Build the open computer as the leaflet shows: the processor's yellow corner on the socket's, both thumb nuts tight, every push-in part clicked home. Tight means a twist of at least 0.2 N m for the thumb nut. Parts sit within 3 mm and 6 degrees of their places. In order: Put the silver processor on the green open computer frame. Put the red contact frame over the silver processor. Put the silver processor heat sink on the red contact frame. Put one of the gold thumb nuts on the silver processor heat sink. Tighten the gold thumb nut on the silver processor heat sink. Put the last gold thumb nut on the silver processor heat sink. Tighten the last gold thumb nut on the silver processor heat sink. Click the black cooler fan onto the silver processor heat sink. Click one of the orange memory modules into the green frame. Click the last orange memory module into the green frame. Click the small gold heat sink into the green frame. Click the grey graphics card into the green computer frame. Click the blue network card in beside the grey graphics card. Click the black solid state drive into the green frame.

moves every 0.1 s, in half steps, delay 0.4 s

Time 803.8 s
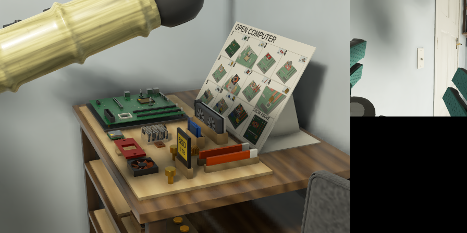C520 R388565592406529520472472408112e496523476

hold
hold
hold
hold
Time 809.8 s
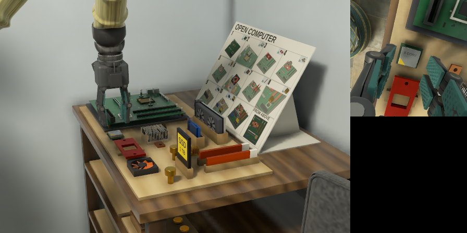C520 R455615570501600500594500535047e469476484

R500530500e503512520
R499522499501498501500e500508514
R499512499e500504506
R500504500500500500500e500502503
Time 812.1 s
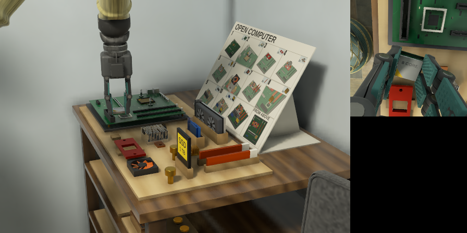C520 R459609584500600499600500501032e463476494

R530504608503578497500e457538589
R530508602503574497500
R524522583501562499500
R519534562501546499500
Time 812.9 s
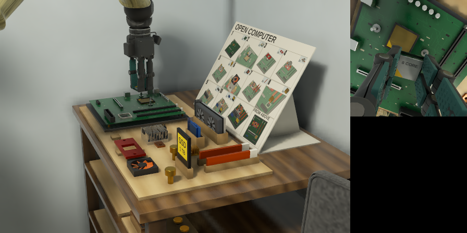C520 R471611628500600499545499411032e446492532

R500500500
R500500500
hold
R500504500
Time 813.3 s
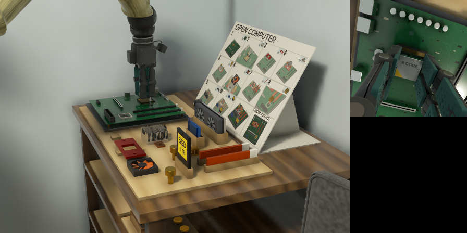C520 R473617632500600500536500407032e446495534

R501508501499500499500
R501510501
R500510500
R500512500
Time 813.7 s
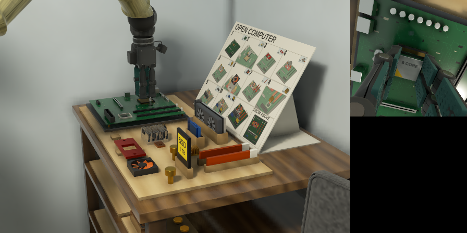C520 R473617632500600500536500407032e446495534

R500510500
R499506501
hold
hold
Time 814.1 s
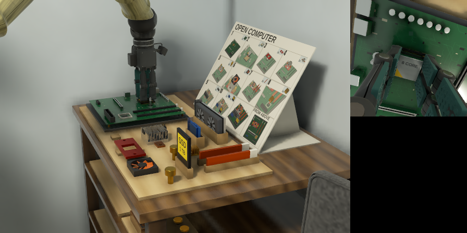C520 R473619632501600499536499407032e446496535

R500500500
hold
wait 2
R500500500500500500515
hold
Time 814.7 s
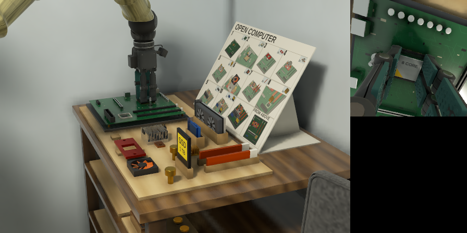C520 R473620632501600499536499407032e446497536

hold
hold
R499492501
R497472500
R497452494500496500500
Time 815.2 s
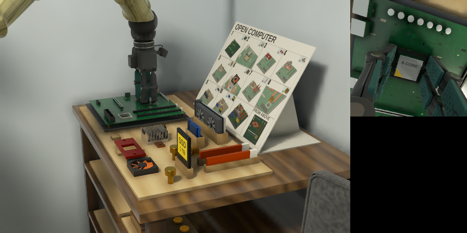C520 R473620632500600499536499407048e446497536

R496446475500486500500
R496456449500472500500
R496478414500454500500
R493494388500442500500e546450408
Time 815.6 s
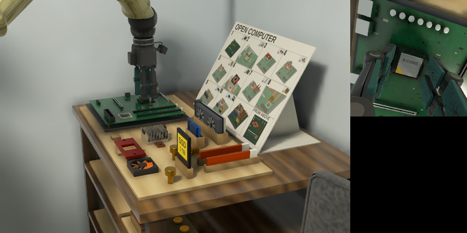C520 R473615632501600500537499407048e445494534

R491502376499436501500
R489504374499434501500
R491506376497432500500
R491506376497432500500e551478397
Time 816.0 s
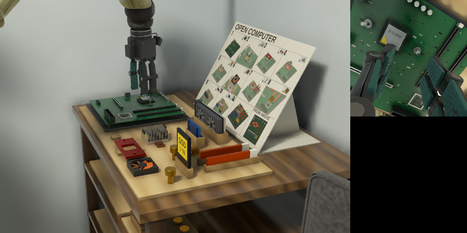C520 R472609615501600500565499424048e451482519

R491506376499434501500e554486394
R492508374499434501500e549490393
R492508374497434500500e545494391
R490508383497438500500e540500394
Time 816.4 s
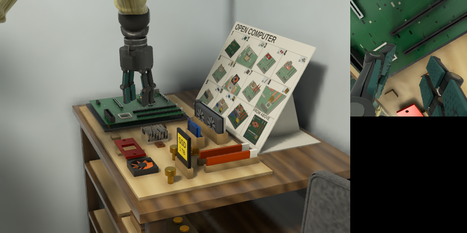C520 R470610588501600500594499465048e461475496

R492510398497446500500e534506409
R495514418497456500500
R496520446497472500500
R498522470497484500500
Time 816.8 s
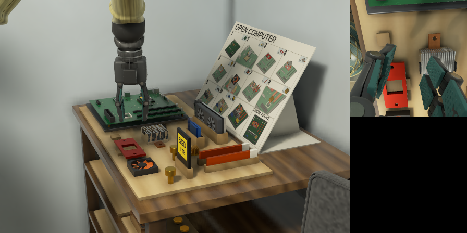C520 R468612561501600501599499513048e470473473

hold
R500504497
hold
R500500500500500500500
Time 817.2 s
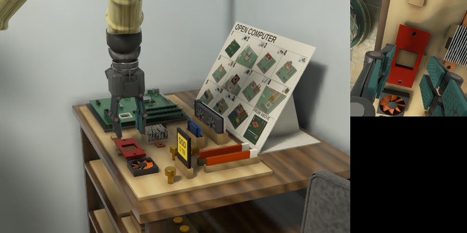C520 R467615548501600500594499535048e474474463

R500500500500500500519
hold
hold
hold
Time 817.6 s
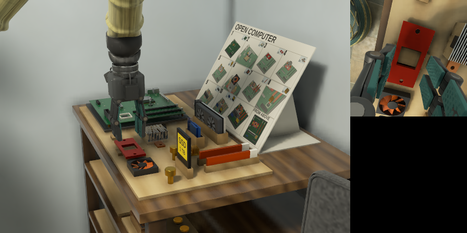C520 R467617548501600500593500537048e475475463

R499504501
R499524501
R497540500
R497542500500502503500
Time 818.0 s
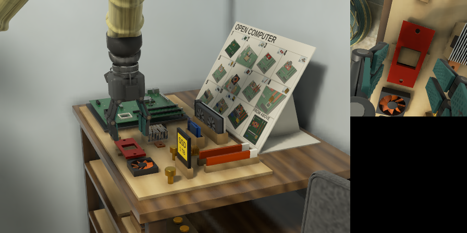C520 R467617547501600500593500537067e475475462

R500532500
R500516500500500500500
hold
hold
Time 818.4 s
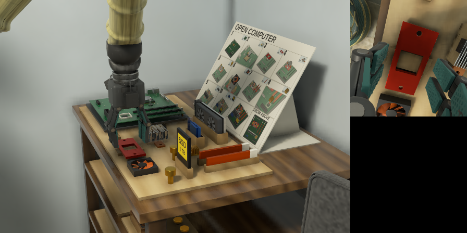C520 R467624548500600499593500536067e476477467

hold
R500500500500500500460
R500500500500500500460
R500498500500500500460
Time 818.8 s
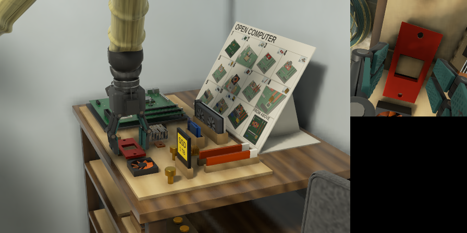C520 R467626548500600499593500536067e476478469

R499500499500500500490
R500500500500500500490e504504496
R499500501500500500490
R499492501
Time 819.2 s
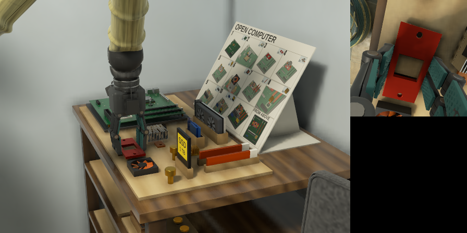C520 R467626548500600499593500536052e476478469

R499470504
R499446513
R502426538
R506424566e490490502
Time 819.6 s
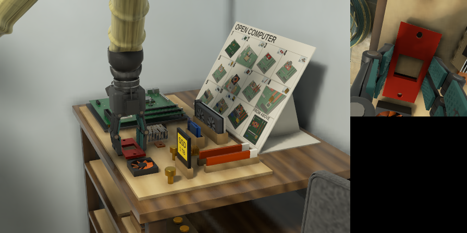C520 R467626548500600499593500536052e477479469

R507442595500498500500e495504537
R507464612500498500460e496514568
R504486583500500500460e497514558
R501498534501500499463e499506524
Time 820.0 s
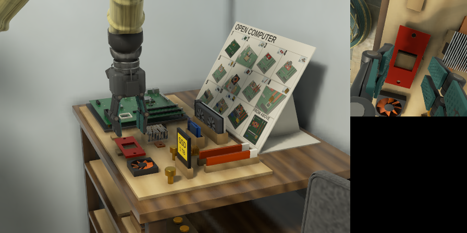C520 R467613553500600500593500536049e475475465

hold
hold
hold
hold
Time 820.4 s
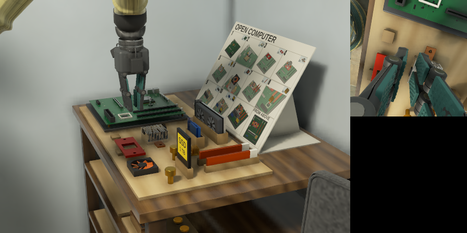C520 R469606572500600499593500537000e473477476

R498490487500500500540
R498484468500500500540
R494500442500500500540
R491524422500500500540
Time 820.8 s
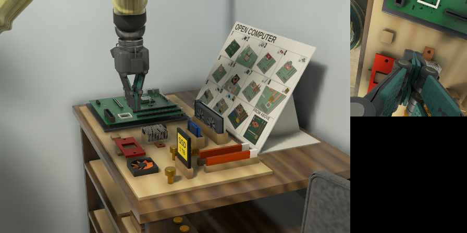C520 R469606572500600500593500537000e474477475

R492540421e507498457
R495540435e509504470
R496536458e507504490
R497528477e504504501
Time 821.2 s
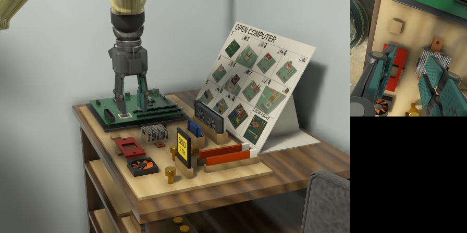C520 R468606562500600500593500537047e473475469

R498516490497502500500
hold
R500500500
hold
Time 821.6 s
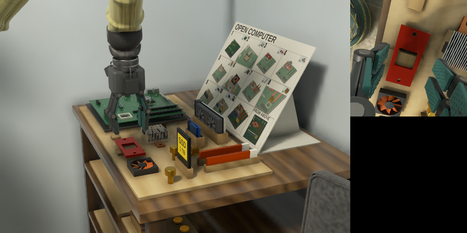C520 R467614550500600500593500537064e475475463

R499502501
R499512501
R499524499
R499534499500502500500
R500536500
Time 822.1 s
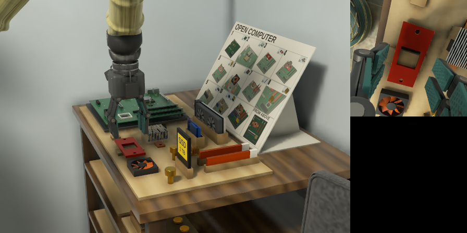C520 R467616549500600499593500536064e475475464

R500530500
R499522499
R499510499
hold
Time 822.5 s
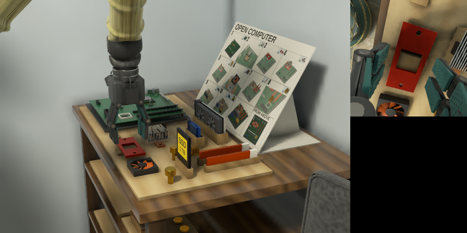C520 R467622549500600499593500536064e476477469

R499500501
R499500501
R500500500500500500460
R500498500500500500460e507504493
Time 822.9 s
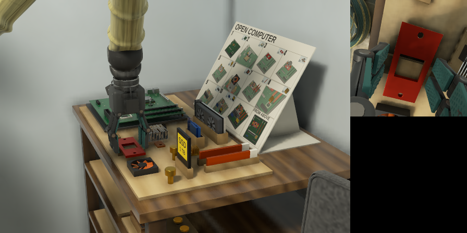C520 R467626549500600499594500535064e476478471

R500498500500500500460e505504494
R500500500500500500490
R499500501500500500490
R497500500500500500490
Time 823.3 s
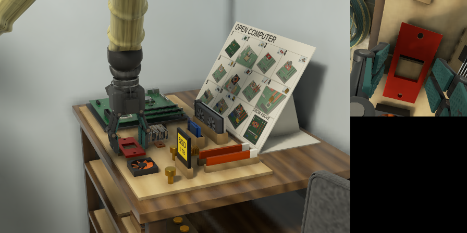C520 R467626549500600499594500535052e476479471

R500496500
R500476503
R500452508
R501430531501498499500
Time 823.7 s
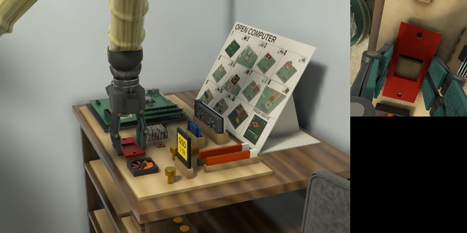C520 R467626549500600499593500536052e476479471

R502422559e491490495
R507436589
R509460607
R507480617
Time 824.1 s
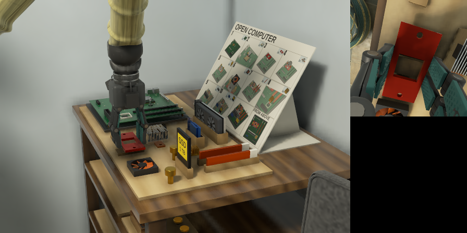C520 R467621550500600500593500536052e475477467

R506492621
R508500620e497538591
R509504619e497544588
R509506619
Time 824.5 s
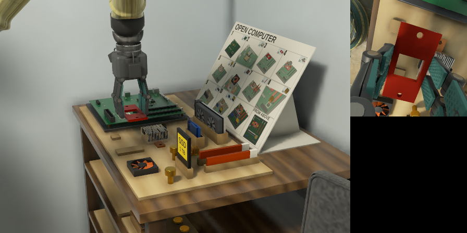C520 R468607571500600499593500536052e473477478

R508506620
R506506619
R507508614
R507510597e486552573
